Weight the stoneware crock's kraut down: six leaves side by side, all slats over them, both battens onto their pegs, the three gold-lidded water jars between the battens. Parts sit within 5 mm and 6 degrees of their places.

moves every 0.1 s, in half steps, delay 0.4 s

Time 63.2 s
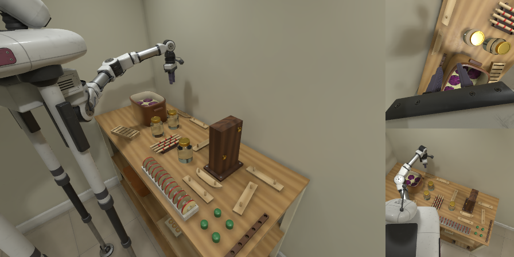C532 R464596553500600500466500406035e387556509

R530552503500586500500
R530556503500584500500
R530562503500584500500
R531570504500584500500
R530580503500582500500
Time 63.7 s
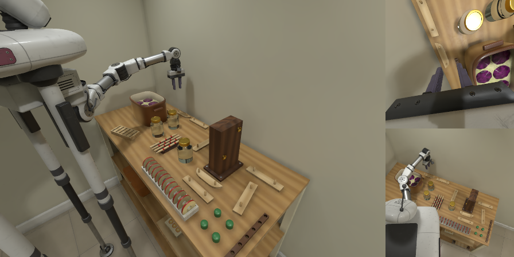C532 R471607554500600500412500453035e393562509

R528590502501564499500
R524594503501544499500
R517586502500522500500
R510570501
R503546500500502500500
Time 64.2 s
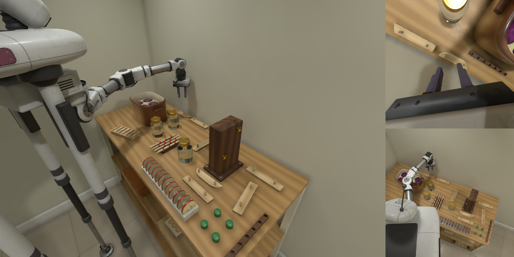C532 R479625554500600500402500522035e401571508

R500530500
R500514500
R500510500
hold
hold
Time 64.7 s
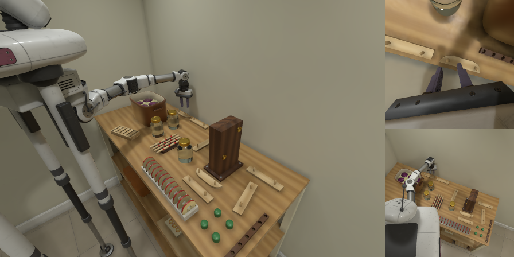C532 R482642555500600500407500536035e405580507

hold
R506514503
R510532507
R512550508499500499500
R509556508
R506556505
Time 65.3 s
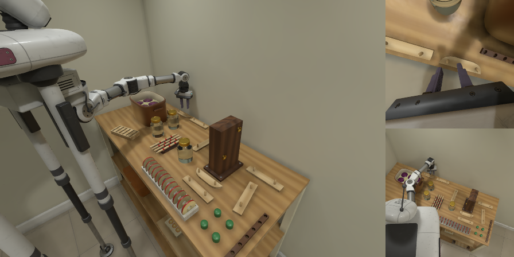C532 R482644555500600500407500536035e405581507

R504550504
R501536501
R501520501501500499466
R500508500
R500504500
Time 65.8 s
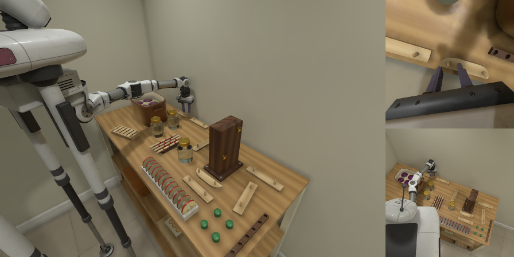C532 R484655556501600499407501536035e411587505

hold
hold
hold
hold
hold
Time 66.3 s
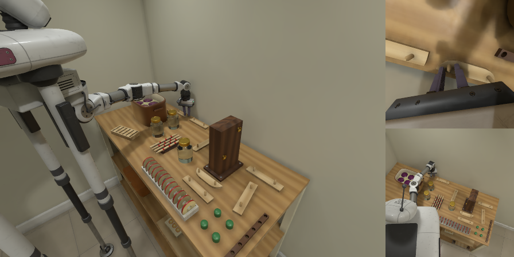C532 R485661556501600500407501536017e411590504

R500480500
R500458500
R500438500
R500432500
R500430500
R500430500
R500430500
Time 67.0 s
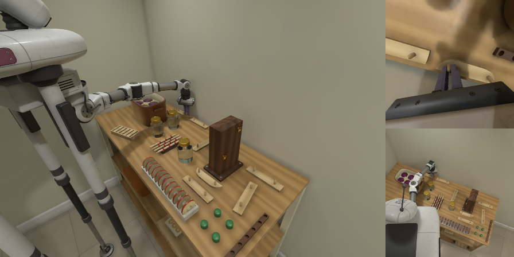C532 R485655557501600500407501536009e410586505

R500428500
R500430500
R496428499500498500500
R480418504500484500500
R461410507499464501500
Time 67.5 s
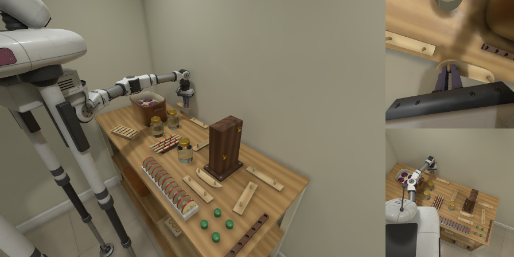C532 R485640557501600500407501536009e409579506

R444414511499440501500
R435424511500424500500e438468514
R434436513500416500500
R435444511500414500500
R441452511499414501500
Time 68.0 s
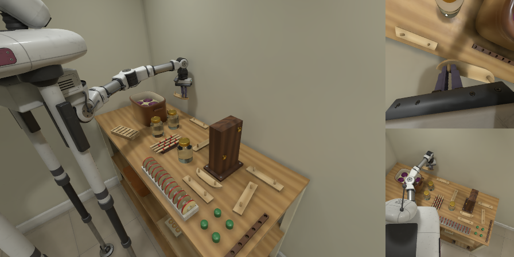C532 R481620557501600500403501525009e406569507

R442458510499414501500
R445462509500414500500
R444464511501414501500
R445466509500414500500
R448468509499416501500
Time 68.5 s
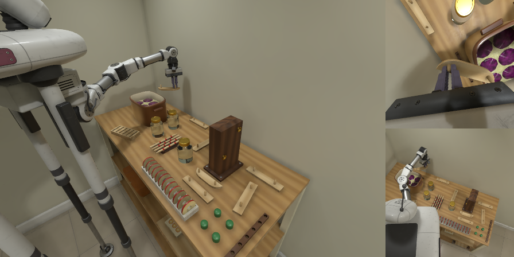C532 R465604560501600501410501457009e391562509

R448472509499416501500
R448474509500414500500
R448474509500414500500
R448476509500414500500
R447478511499414501500
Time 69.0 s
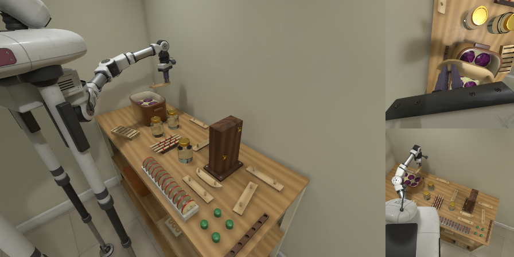C532 R452595563500600501462501407009e381556509

R445480509500414500500
R445480509500414500500
R445482509500414500500
R445482509499414501500
R442484510500416503500e466496493
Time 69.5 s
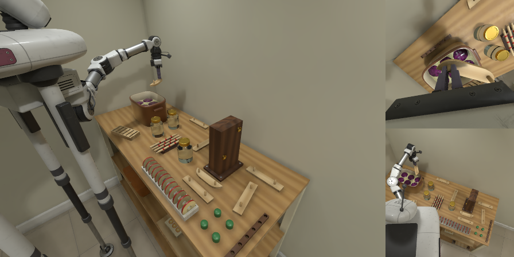C532 R437588566499600500542500409009e370551508

R440488510501416501500e463494493
R440492510500414500500
R438494511500414500500
R437496513500414500500
R434502513500414500500
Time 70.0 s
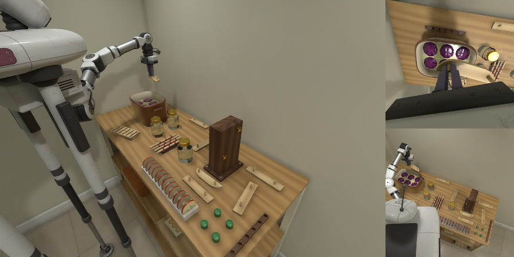C532 R425584568499600500589501455009e363549507

R430508512500414500500
R430520512500414500500
R428532513500414500500
R428554513500414500500
R431572513500420500500
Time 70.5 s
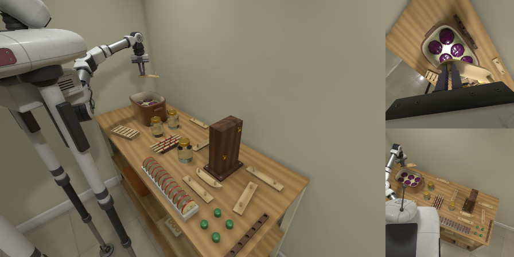C532 R409583571499600500596501527009e353547504

R444592511500438500500
R461602507500460500500
R478594504500480500500
R490576502
R497550500
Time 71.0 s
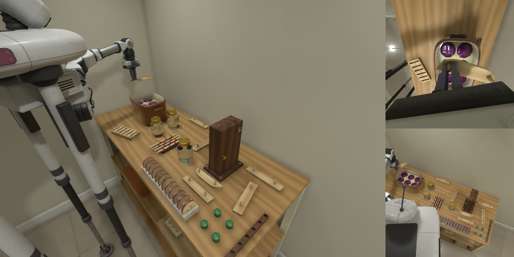C532 R391594574500600499553500585009e341550501

R500532500
R500518500
R500510500
hold
hold
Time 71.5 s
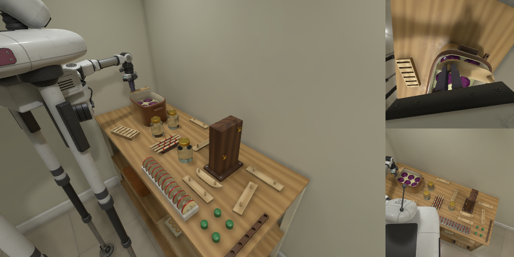C532 R386614575500600499537501593009e335559500

hold
R501520499499498501500
R503540497
R503554497
R501554499
R499544501
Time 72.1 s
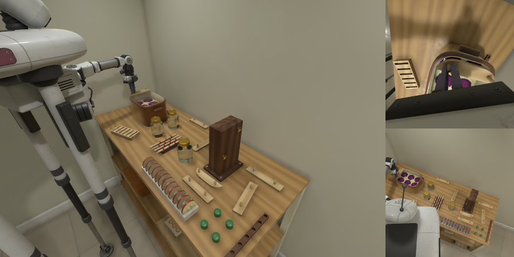C532 R386617575500600499537500593009e335560501

R499534501
R497524503
R497516503500500500510
R497508503500500500507
R499504501
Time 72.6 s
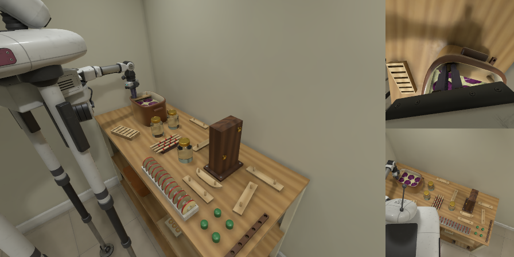C532 R386628575500600499536501593009e334566501

hold
hold
hold
hold
hold
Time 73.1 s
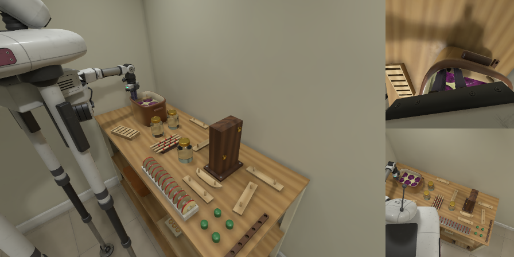C532 R385632576500600499536501593019e335567502

R501478499
R501458499
R510442495
R524442492500502500500
R560450482501516499500
R595458470504532496504e526486510
R621470459505550494500e532494513
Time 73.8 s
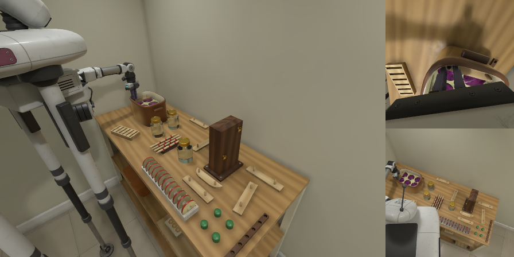C532 R386628576500600499536501593016e335566501

R631478457508564491510e536500517
R633486459511574491500e540502518
R631490460512580492512e542508517
R629496460515584495500e549508518
R624500462518584495503
